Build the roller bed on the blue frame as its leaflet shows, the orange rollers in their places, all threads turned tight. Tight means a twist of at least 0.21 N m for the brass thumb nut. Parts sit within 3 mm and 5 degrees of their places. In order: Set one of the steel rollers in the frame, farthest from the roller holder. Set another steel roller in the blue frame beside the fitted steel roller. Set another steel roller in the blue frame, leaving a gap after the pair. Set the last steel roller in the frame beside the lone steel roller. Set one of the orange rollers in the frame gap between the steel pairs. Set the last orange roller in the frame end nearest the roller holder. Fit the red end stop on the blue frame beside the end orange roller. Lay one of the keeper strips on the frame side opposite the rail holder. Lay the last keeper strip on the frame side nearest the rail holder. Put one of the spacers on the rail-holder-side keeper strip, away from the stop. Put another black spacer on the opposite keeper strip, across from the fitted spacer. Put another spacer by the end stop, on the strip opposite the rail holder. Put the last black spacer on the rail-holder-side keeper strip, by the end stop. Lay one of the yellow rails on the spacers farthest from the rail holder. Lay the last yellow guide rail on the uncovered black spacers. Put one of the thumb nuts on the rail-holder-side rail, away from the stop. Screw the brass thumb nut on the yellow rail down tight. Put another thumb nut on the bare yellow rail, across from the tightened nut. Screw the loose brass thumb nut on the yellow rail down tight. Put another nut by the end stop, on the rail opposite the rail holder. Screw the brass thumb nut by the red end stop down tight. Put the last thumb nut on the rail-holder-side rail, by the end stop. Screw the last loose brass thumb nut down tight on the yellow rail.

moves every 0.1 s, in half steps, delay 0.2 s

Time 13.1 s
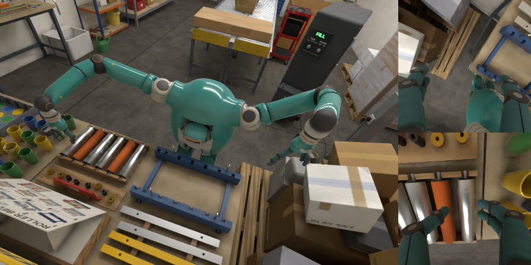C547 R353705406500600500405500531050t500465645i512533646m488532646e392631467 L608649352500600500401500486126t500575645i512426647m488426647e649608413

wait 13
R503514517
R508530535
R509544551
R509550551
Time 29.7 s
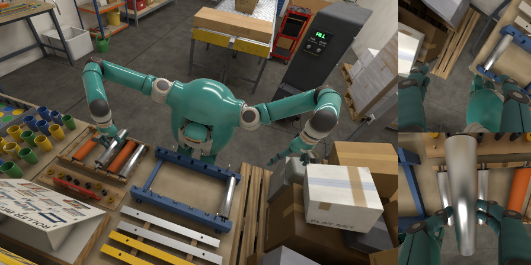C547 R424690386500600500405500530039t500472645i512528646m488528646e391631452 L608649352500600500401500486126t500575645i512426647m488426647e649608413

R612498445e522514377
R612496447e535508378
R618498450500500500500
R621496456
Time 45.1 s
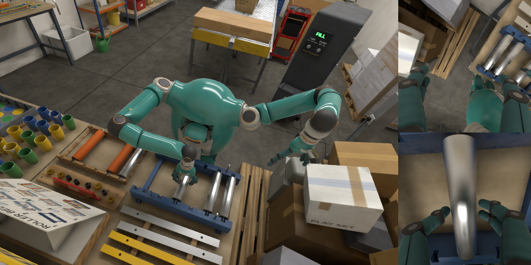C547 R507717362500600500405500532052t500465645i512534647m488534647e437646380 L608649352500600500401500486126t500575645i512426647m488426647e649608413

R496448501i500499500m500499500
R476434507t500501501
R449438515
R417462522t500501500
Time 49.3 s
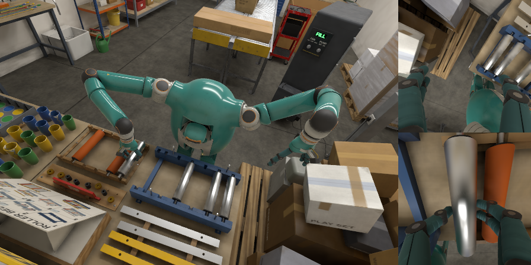C547 R437710391500600500405500531040t500471645i512528646m488528646e391634447 L608649352500600500401500486126t500575645i512426647m488426647e649607413

R570426468
R596450456501502501500e528486385
R612474447e542494362
R618490444e557498361
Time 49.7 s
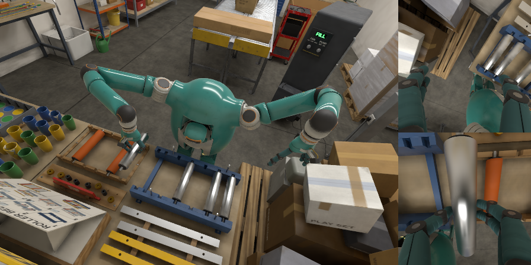C547 R448692386500600500405500531040t500471645i512528646m488528646e394630432 L608649352500600500401500486126t500575645i512426647m488426647e649608413

R621498444e572498369
R618500447497500500500e582496381
R610514453e581504400
R591532460e572518420
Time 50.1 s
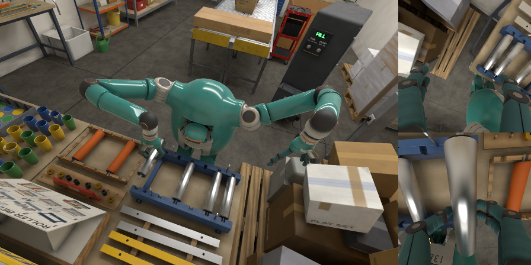C547 R473690375500600501405499532040t500471645i512528646m488528646e410629404 L608649352500600500401500486126t500575645i512426647m488426647e649608413

R553558474e543530450
R518582490e514546474
R500576500e498544490
R497552503e497530497
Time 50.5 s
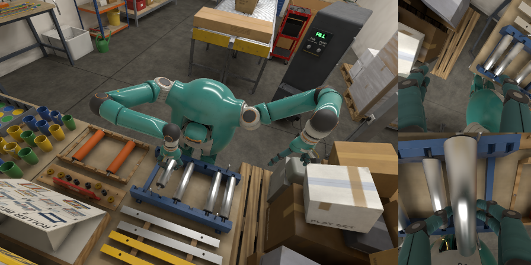C547 R490700367499600500405499532040t500471645i512528646m488528646e420636391 L609650352500600500401500486126t500575645i512426647m488426647e649608413

R499526501e497516500
Re500506500
hold
R500498500
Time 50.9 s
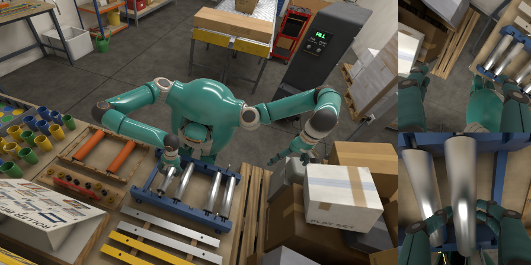C547 R489710368500600500405500532040t500471645i512528646m488528646e420640391 L608649352500600500401500486126t500575645i512426647m488426647e649608413

hold
hold
hold
R501500501
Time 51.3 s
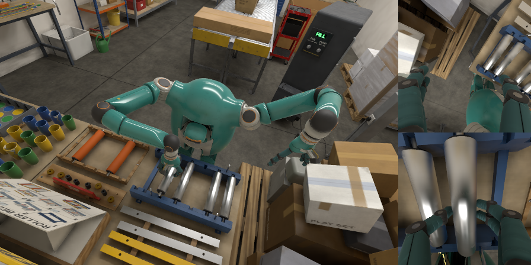C547 R489710368500600500405500532040t500471645i512528646m488528646e420640391 L608649352500600500401500486126t500575645i512426647m488426647e649608413

R501504501
R501508501
R500508500
R500510500
R500510500
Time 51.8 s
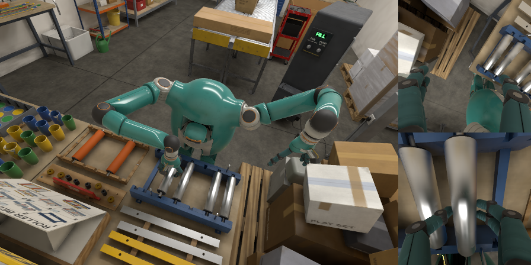C547 R490712368500600500405500532040t500471645i512528646m488528646e420641391 L608649352500600500401500486126t500575645i512426647m488426647e649608413

R501510501
R501508501
R500508500
R499510501
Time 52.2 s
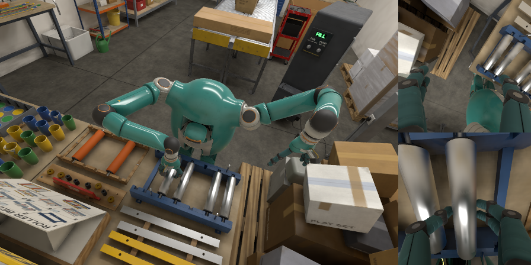C547 R490714368500600500405500532040t500471645i512528647m488528646e420643390 L608649352500600500401500486126t500575645i512426647m488426647e649608413

R500498500
R500496503
hold
hold
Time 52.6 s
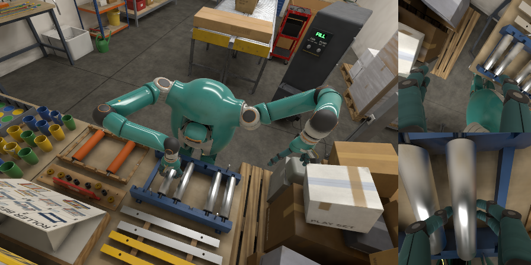C547 R490714367500600500405500532040t500471645i512528647m488528646e420643390 L608650352500600500401500486126t500575645i512426647m488426647e649608413

hold
hold
R501490501
R500482503
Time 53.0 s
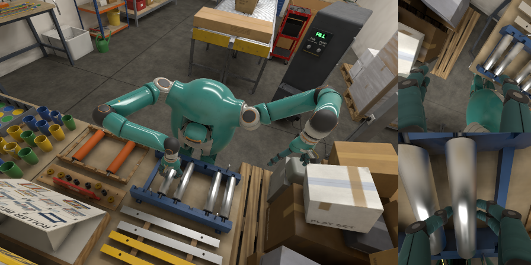C547 R490714368500600500405500532040t500471645i512528647m488528646e420643390 L608649352500600500401500486126t500575645i512426647m488426647e649608413

R500484503
hold
hold
hold
